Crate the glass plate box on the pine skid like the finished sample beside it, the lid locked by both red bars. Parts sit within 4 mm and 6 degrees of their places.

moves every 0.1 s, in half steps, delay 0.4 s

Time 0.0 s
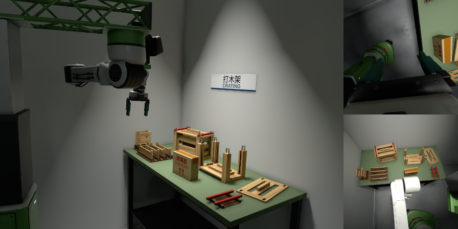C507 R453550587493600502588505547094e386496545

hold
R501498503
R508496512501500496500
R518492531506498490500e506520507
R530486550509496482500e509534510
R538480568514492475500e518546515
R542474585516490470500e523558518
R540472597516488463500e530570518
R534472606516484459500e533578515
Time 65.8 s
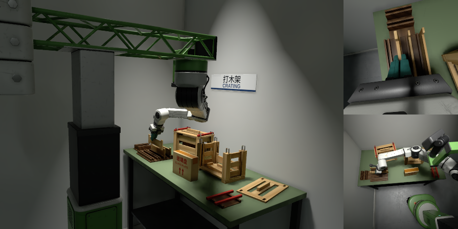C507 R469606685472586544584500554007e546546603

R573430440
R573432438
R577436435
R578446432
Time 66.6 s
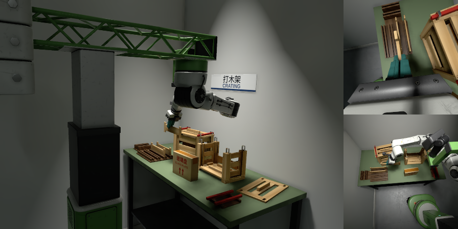C507 R499578659472586544584500554007e583535586

R589496425e555514393
R589500425e546518387
R589504425
R589510425498500499500
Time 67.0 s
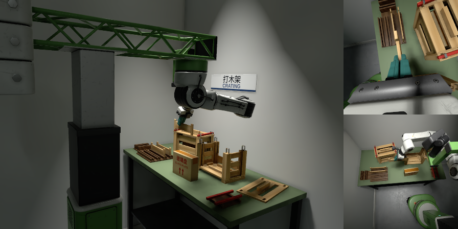C507 R517571644472586544584500554007e598533568

R589514425
R583516429
R575518435
R558518452
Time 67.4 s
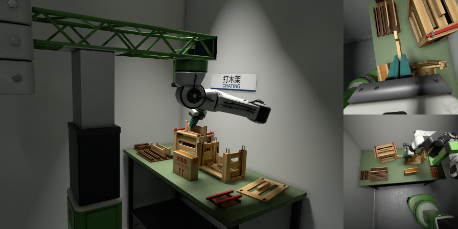C507 R536571628472585544584500554007e608536544

R540514468
R519508484
hold
hold
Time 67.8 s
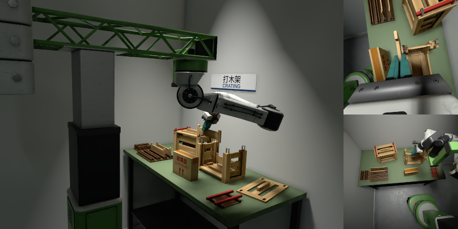C507 R553574613472586543584500554007e611539518

hold
R499512502
R499526502
R499536502
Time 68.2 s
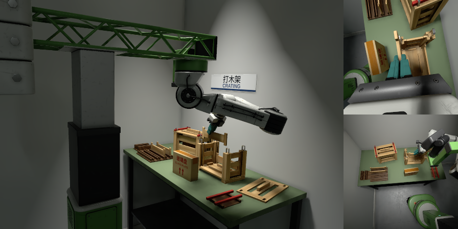C507 R558576609472586543584500554007e610541510

R500538500
R500532500
R500526500
R500526500
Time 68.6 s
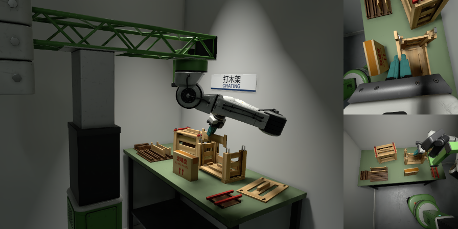C507 R558580609472586543584500554007e610542510

R499534497
R501550498e485536490
R500566500
R499574502
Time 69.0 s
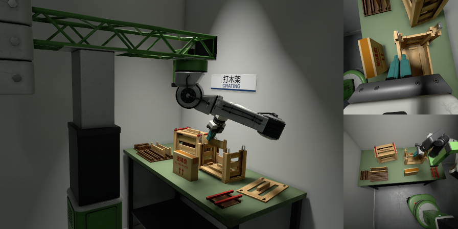C507 R558587609472586543584500554007e608546509

R500574500
R501574498
R500574500
R500566500
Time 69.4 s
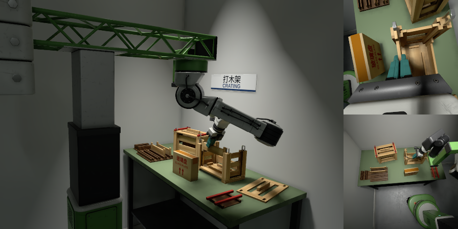C507 R558598609472586543584500554007e606553507

R500554500
R501538498
R499524497
R500510500
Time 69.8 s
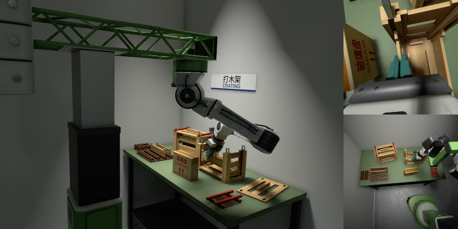C507 R558614609472586543584500554007e602560506

R500504500
R500502500
hold
hold
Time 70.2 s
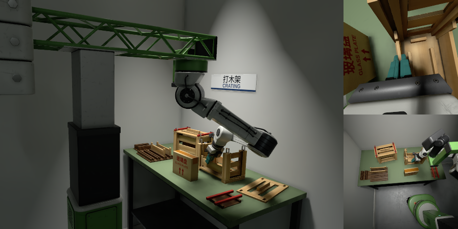C507 R558622609472586543584500554007e599564505

R500502500500500500515
hold
hold
hold
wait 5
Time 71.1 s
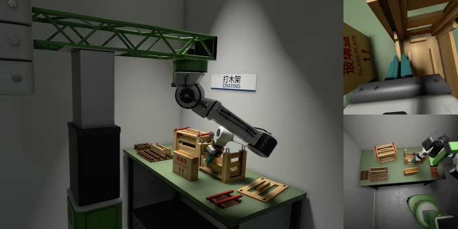C507 R558622609472586543584500554014e599564505

hold
hold
R500480500
R500460500
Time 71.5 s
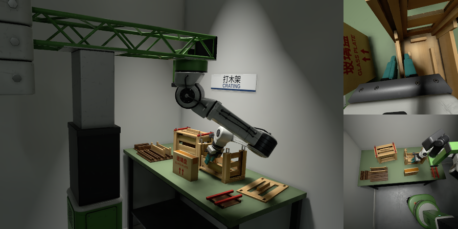C507 R558622609472586543584500554022e599564505

R500436500e513476505
R497418501e518470509
R494402504e526458516
R493392508500500500503e529450524
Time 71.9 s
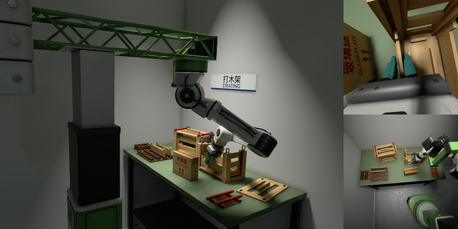C507 R558621609472586543584500554022e599564505

R492386510e529444531
R489390513500500500504e527444536
R473402526
R453420544502500501500
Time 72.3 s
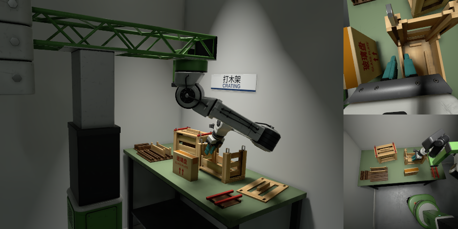C507 R558604609472586543584500554022e604557507

R435452563503500503500
R423482575503500503500
R419502580504500501500
R419512580506500502500
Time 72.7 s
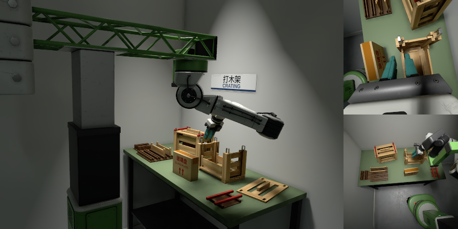C507 R555582613473586543584500554026e609545515

R421526576
R423538575504500501500
R424544573504500501500
R427546572504500501500
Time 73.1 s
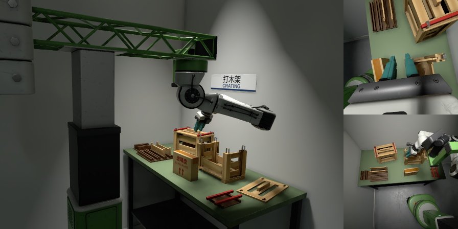C507 R540576627471585545584500554026e608541539

R427546572504500501500
R427548572506500502500
R427548572
R429548573504500501500
